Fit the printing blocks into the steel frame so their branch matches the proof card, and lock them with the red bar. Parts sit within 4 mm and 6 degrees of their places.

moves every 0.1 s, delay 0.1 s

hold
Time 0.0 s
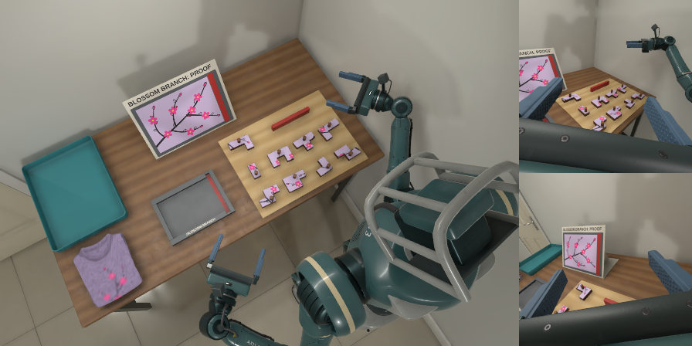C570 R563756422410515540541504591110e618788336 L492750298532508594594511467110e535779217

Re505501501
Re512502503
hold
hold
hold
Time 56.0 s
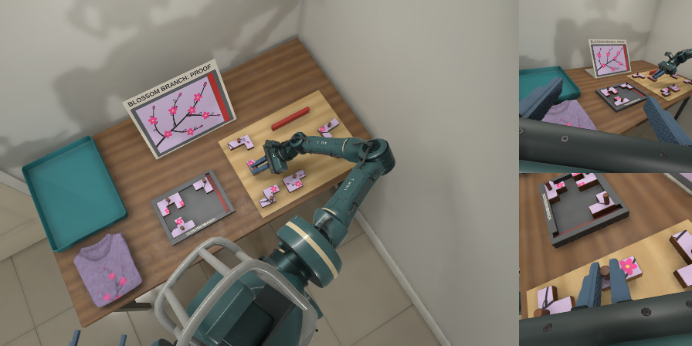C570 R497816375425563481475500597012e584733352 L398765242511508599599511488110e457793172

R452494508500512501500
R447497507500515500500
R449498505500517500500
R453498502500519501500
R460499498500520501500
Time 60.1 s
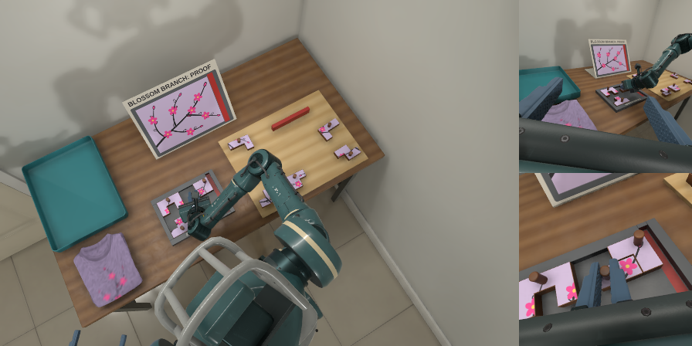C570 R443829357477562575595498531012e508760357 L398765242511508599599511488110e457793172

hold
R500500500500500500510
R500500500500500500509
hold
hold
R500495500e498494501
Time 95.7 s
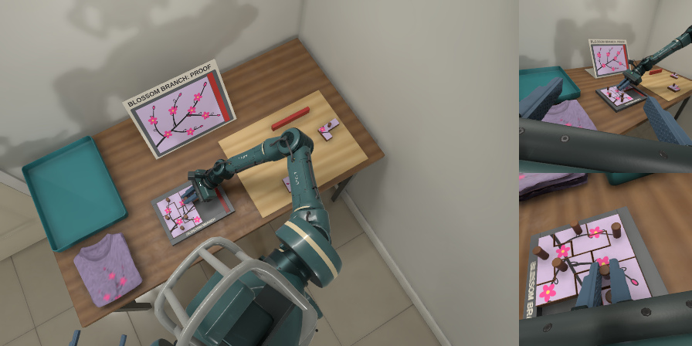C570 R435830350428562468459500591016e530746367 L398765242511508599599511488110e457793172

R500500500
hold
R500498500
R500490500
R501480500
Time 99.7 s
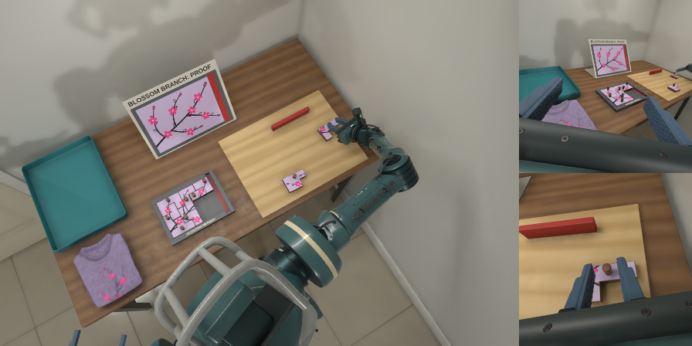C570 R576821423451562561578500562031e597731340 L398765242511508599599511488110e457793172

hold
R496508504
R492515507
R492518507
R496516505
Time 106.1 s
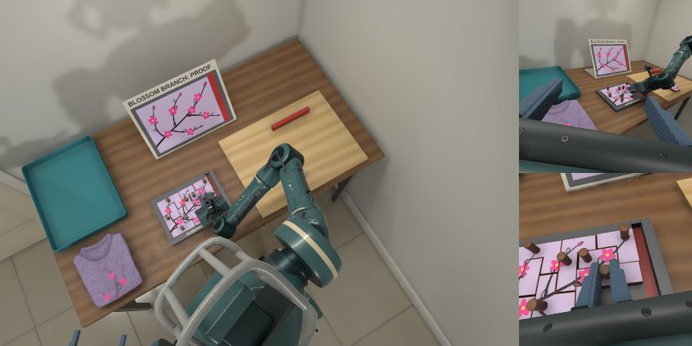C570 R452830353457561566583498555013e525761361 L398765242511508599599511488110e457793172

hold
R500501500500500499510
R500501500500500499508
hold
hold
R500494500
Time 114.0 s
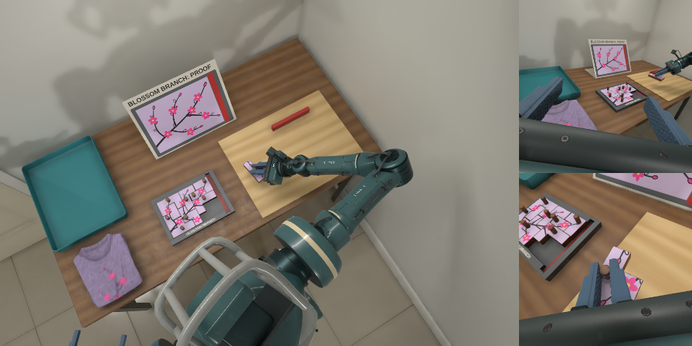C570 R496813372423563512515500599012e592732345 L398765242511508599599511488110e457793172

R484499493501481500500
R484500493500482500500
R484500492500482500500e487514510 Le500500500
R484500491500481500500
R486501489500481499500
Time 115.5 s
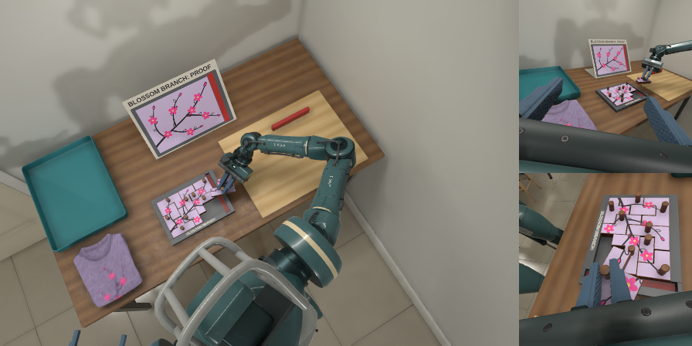C570 R468813349454563438420500559012e558751362 L398765242511508599599511488110e457793172

R480503469500484499500
R485511476500488500500
R490519484500492500500
R496522492
R499519497
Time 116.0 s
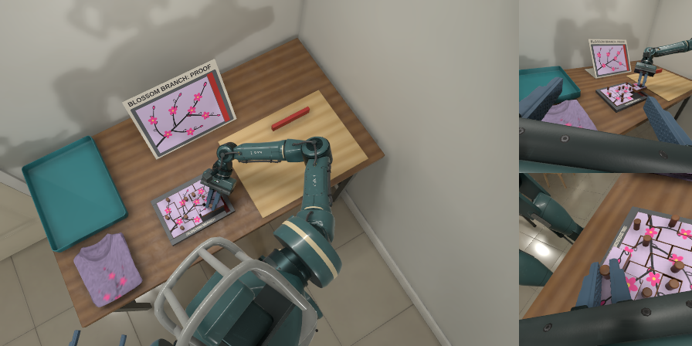C570 R460819337470563428408501539012e545757363 L398765242511508599599511488110e457793172

R500511500500500500500
hold
hold
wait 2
R500501500
R500502499499500499500
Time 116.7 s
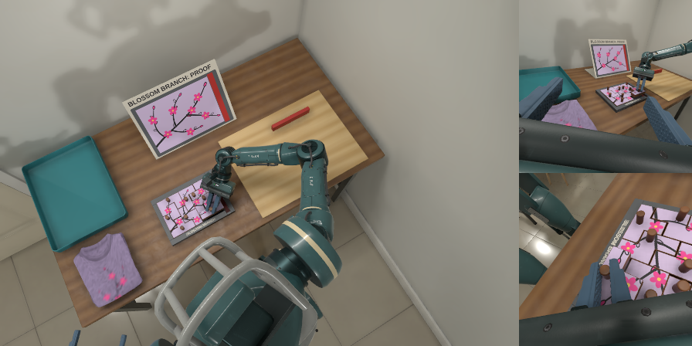C570 R460823337470563428408501539012e544758363 L398765242511508599599511488110e457793172

R500505499
R500508500
R500509500
R500508500
R499507499
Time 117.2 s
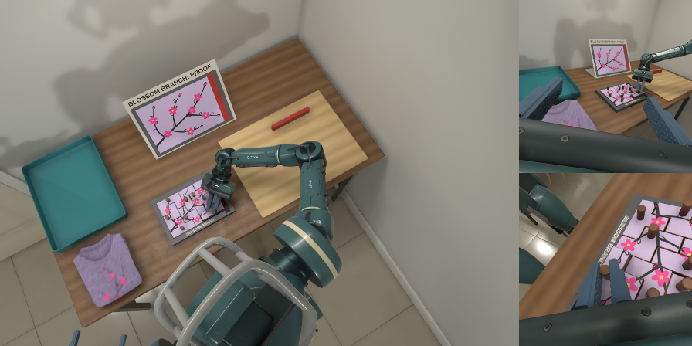C570 R460827336471563428408502539012e543760362 L398765242511508599599511488110e457793172

R499506499
R499505500
R500504500
hold
hold
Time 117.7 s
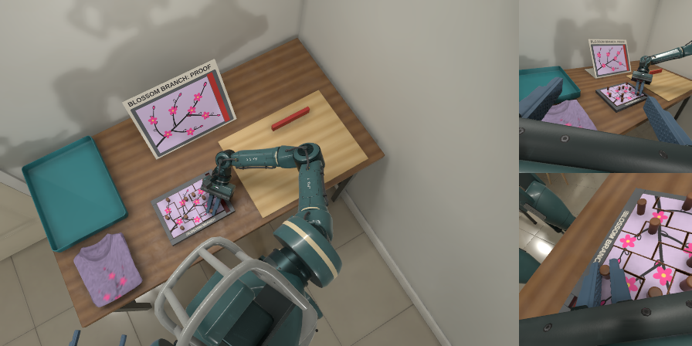C570 R460829336471563428408502539012e542761362 L398765242511508599599511488110e457793172

hold
hold
R500501500500500500510
R500501500500500500509
hold
hold
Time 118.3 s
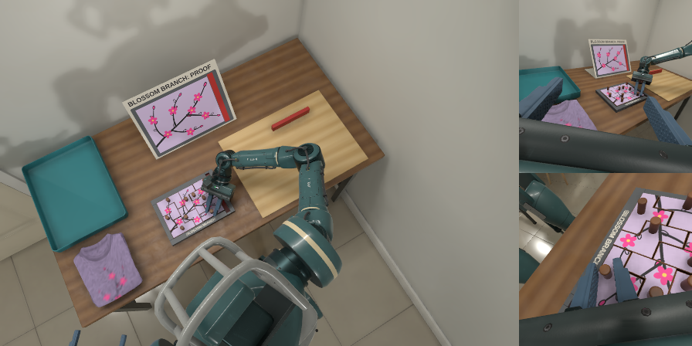C570 R460830336471563428408502539021e542761362 L398765242511508599599511488110e457793172

R500494500
R500484500
R500476501500501500500
R501471503500502500500
R503475507499505501500
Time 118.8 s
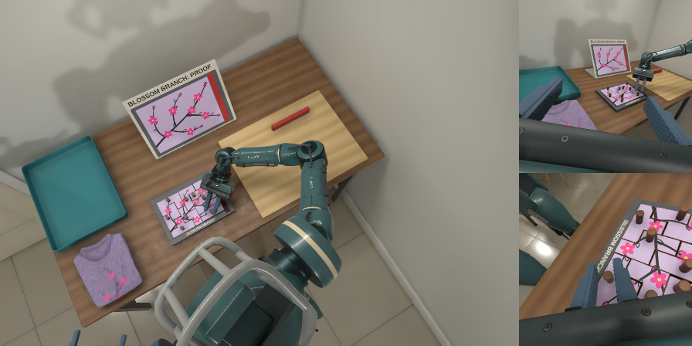C570 R460820337469563428409502541021e545757363 L398765242511508599599511488110e457793172

R505485512499509501500
R507493517499513501500e522491499
R508497521499517501500e524491498
R508498524498519502500
R509498524498519502500
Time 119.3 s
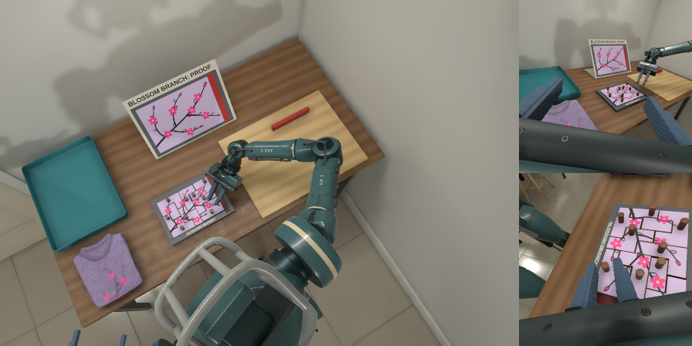C570 R464816346450561438423501563021e557753362 L398765242511508599599511488110e457793172

R509497524499518502500
R509498524500518501500
R509498524499519501500
R510498524499519502500
R510499523500518502500
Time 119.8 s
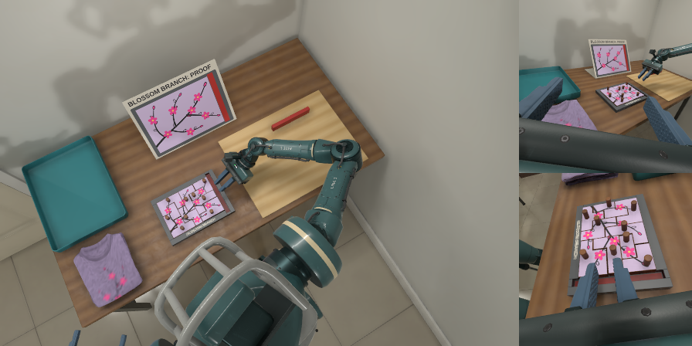C570 R469815359430558458449500586021e570749358 L398765242511508599599511488110e457793172

R510498523500519502500
R510498523499519502500
R510498523499519501500
R510498522499519501500
R510499522500518501500
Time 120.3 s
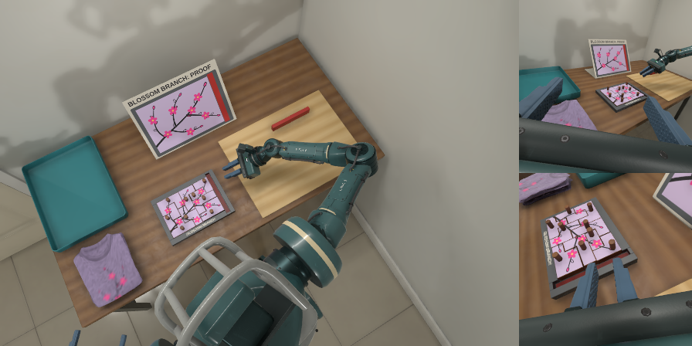C570 R474814372418556486483500598021e579745354 L398765242511508599599511488110e457793172

R511499522500518501500
R511498522500519502500
R511498521500519502500
R511499521500519501500
R510499520500519501500
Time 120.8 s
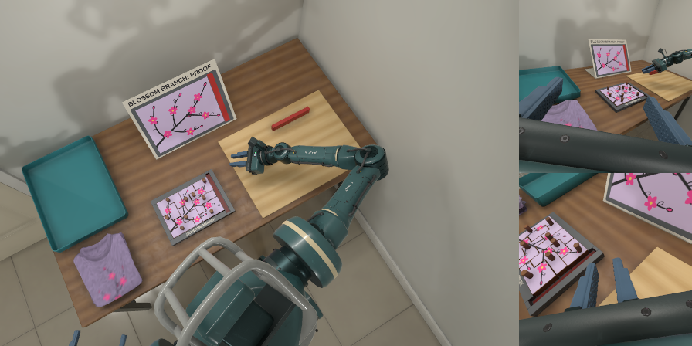C570 R480813383417554515518500598021e584742351 L398765242511508599599511488110e457793172

R512499519500519501500
R512499519500519500500
R512499519500519500500
R512499519500518501500
R513500518500518501500
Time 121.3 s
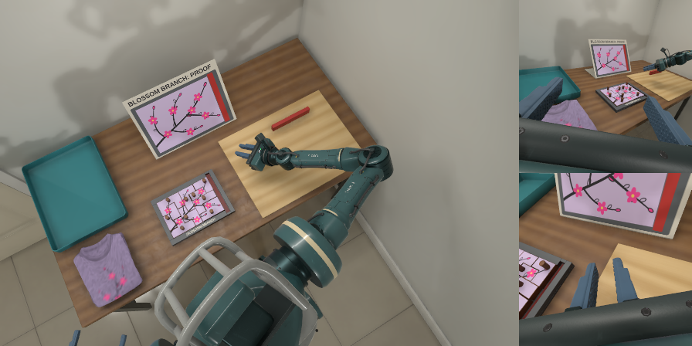C570 R487813394427554543551500586021e585740350 L398765242511508599599511488110e457793172

R513500517500519500500
R513500517500519500500
R513499517500519500500
R513500516500519500500
R513500515500519500500
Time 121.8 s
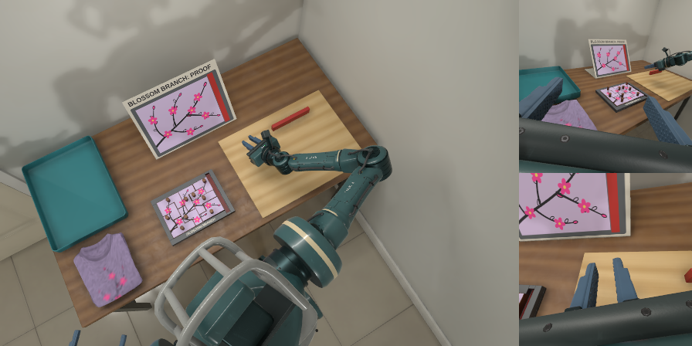C570 R494812403447553566578500563021e584742351 L398765242511508599599511488110e457793172

R514500515500519500500
R514500515500519500500
R514500515499519500500
R514500514499519500500
R514501513499519500500
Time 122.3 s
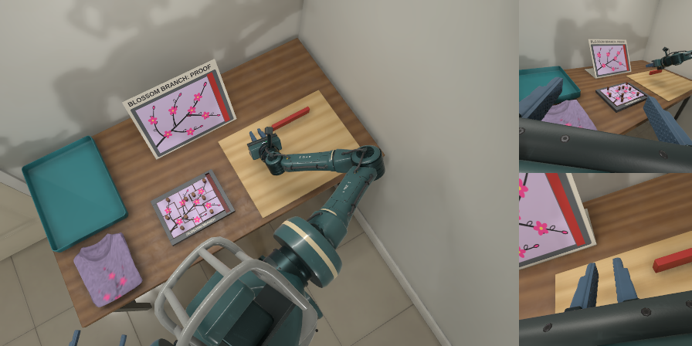C570 R502812411474554580595500531021e580746352 L398765242511508599599511488110e457793172

R515501513499519500500
R515500513499519500500
R515500513499519500500
R516501512499519500500
R512501508500514500500
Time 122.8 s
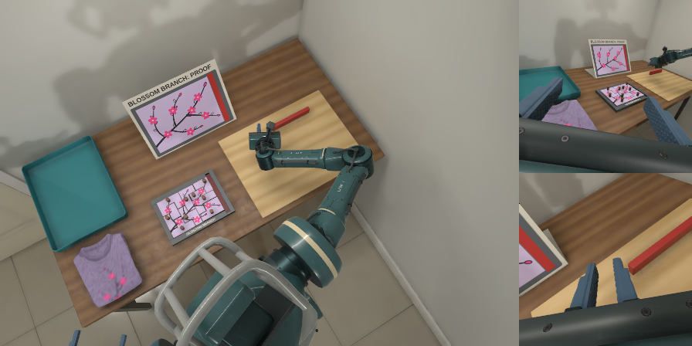C570 R510813418503555583600500496021e575751355 L398765242511508599599511488110e457793172

R505500504500507500500
R501500501
hold
hold
R507501505499508500500
R513501509499516500500
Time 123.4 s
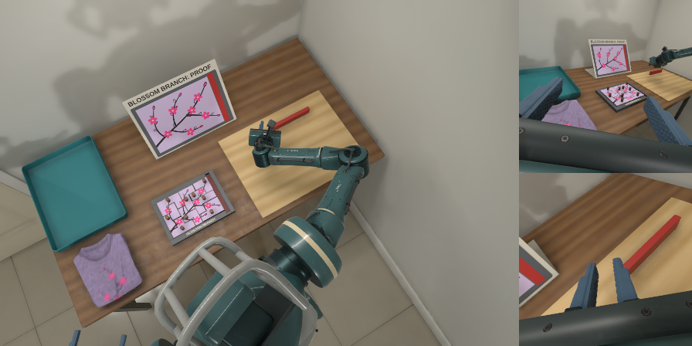C570 R512813419510555583599500488021e573752356 L398765242511508599599511488110e457793172

R515501510499518500500
R516501510499519500503
R517501510498519501500
R516501509498519501500
R516501509499519500500
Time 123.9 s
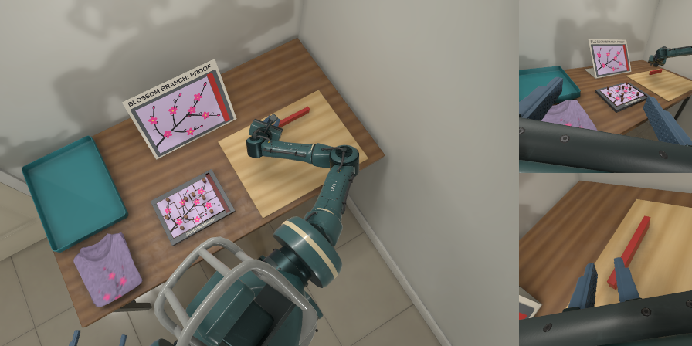C570 R521813425537558573589500455024e565756358 L398765242511508599599511488110e457793172

R515502509499519500503
R516502509498519501500
R516501508498518501503
R516501508499518501500
R516503508499518501500
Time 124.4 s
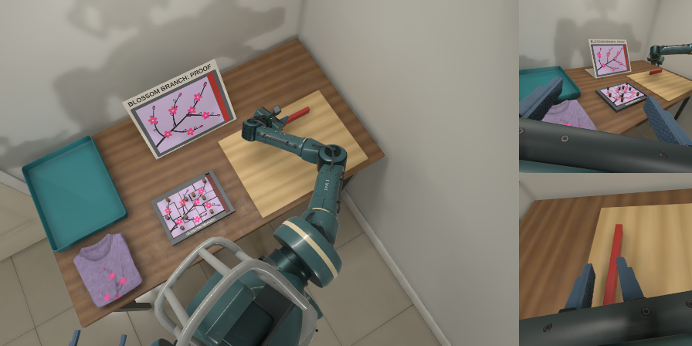C570 R530814429559560554568499427030e556760360 L398765242511508599599511488110e457793172

R515506508499516501500
R514510507499512500500
R511514506499508500500
R508515505
R504509502500501500500
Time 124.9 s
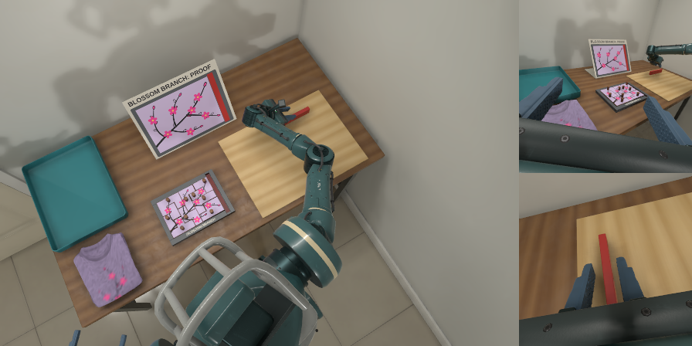C570 R537819433570561538549498413030e548762360 L398765242511508599599511488110e457793172

hold
R500500500
hold
R501501501
R504508504
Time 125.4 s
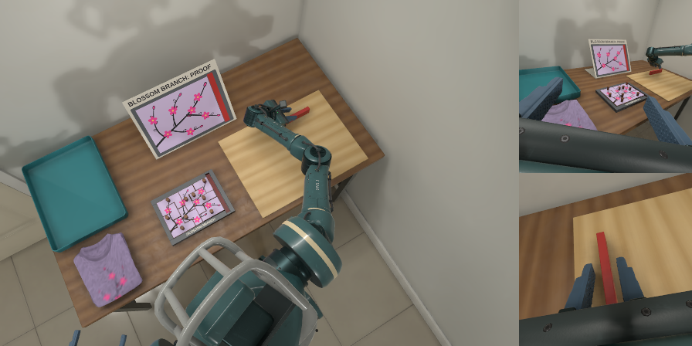C570 R538820434570561538549499413030e547763360 L398765242511508599599511488110e457793172

R506516506
R506518506
R504515504
R502509502
hold
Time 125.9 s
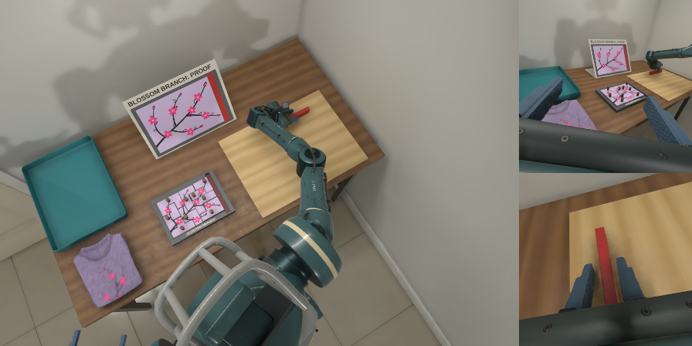C570 R540828436570561538549498413030e543765360 L398765242511508599599511488110e457793172

hold
R500500500500500500469
hold
R500500500
hold
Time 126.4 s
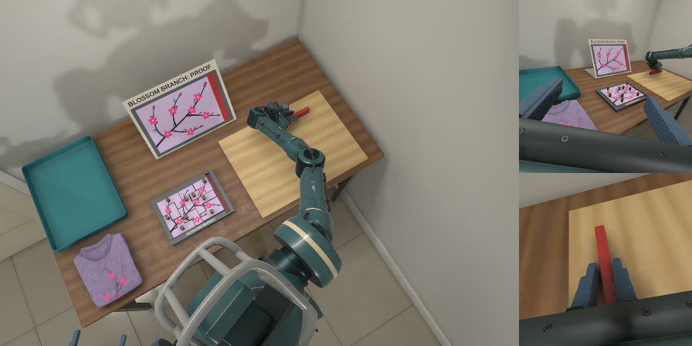C570 R540828436570561538549498413015e543766359 L398765242511508599599511488110e457793172

hold
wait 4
R500489500
R500478500
R498469498500498501500
R496467495500497500500
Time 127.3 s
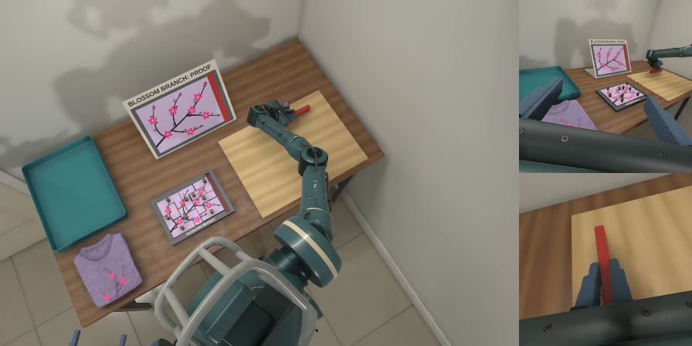C570 R540822436569561538549499413014e548762360 L398765242511508599599511488110e457793172

R489476489500494500500
R481489483500489500500
R475497476500485500500e519495497
R472499471500483500500
R469499469500482500500
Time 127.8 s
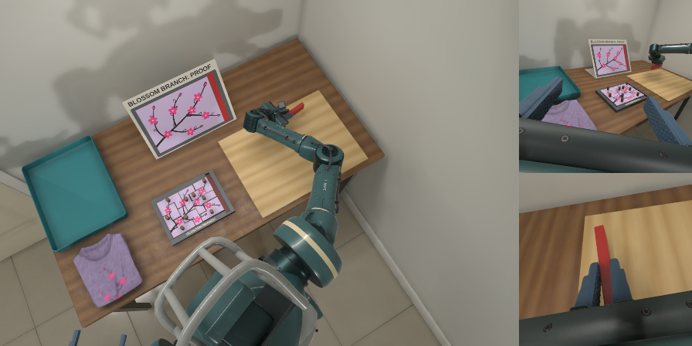C570 R531813427560561551565499424014e559759359 L398765242511508599599511488110e457793172

R468500469500482499500
R468500470500481500500
R468500469500481500500
R468500469500481500500
R468501469500481500500
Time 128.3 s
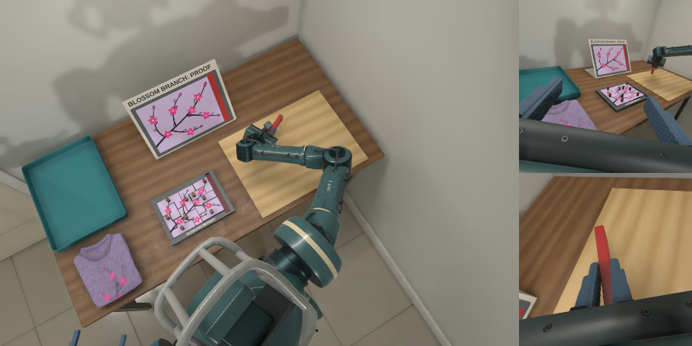C570 R513813410539561569588499452014e563759357 L398765242511508599599511488110e457793172

R468500469500482500500
R468500469500482500500
R468500469500481500500
R468500468500481500500
R468500468500481500500
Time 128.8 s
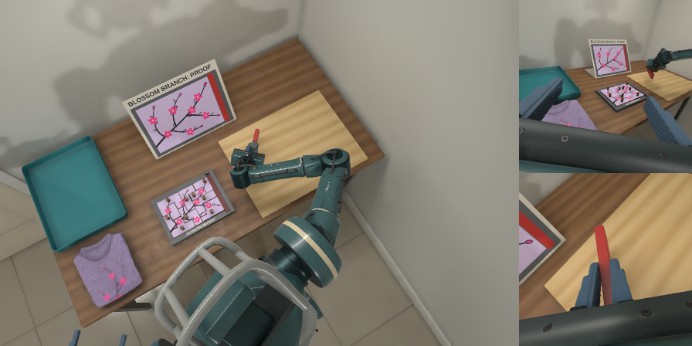C570 R496813393512561578599499485014e561762357 L398765242511508599599511488110e457793172

R467500469500481500500
R468500469500481500500
R467499468500481500500e488504502
R468500468500482500500
R468500469500482500500
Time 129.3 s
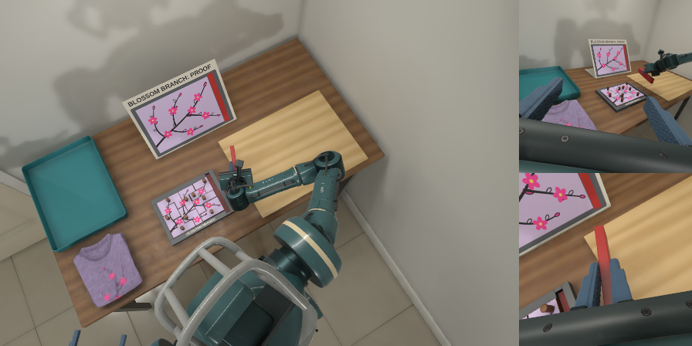C570 R478813376484561577598499521014e555766357 L398765242511508599599511488110e457793172

R470500470500482500500
R474502474500484500500
R480510480499488500500
R487519488500493500500
R494521494500496500500
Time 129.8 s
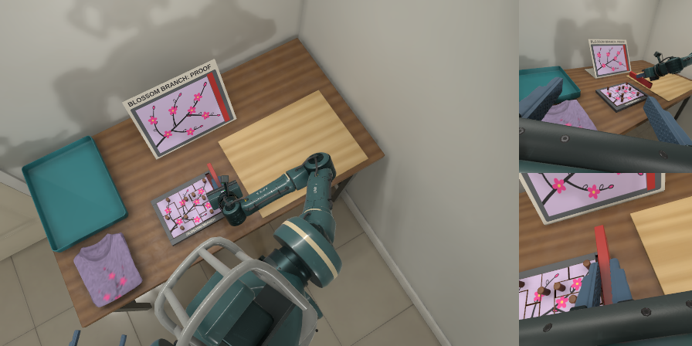C570 R464816362464562570588499547014e550770356 L398765242511508599599511488110e457793172

R499519498
R500511500
hold
hold
hold
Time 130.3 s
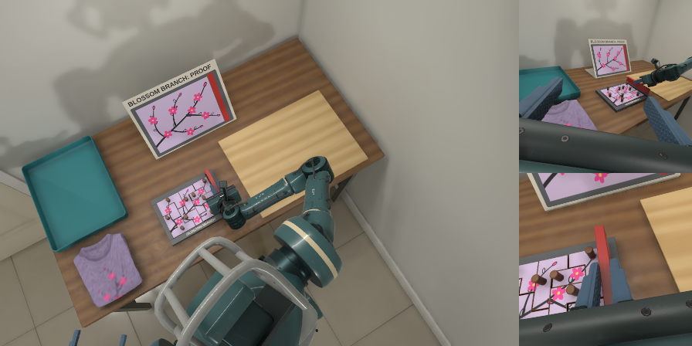C570 R463823361462562569587499549014e550771355 L398765242511508599599511488110e457793172

R499501500499500501500
R498503500
R499505500
R500504500
R500502500
R500501500
